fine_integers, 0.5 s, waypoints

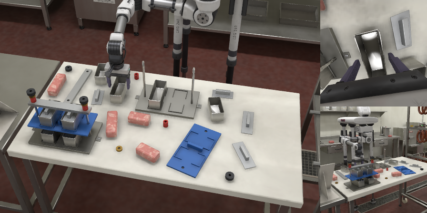R 600 -354 853, -1 0 -100, 5 -100 0, 82. Base. Camera 2009 178 2140, -70 -16 -69, -22 98 -1
60010,-35439,85326,31389,857,-99,8168,0,0,0

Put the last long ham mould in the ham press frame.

59997,-35477,84283,31378,854,-84,4568,-17,-1,0
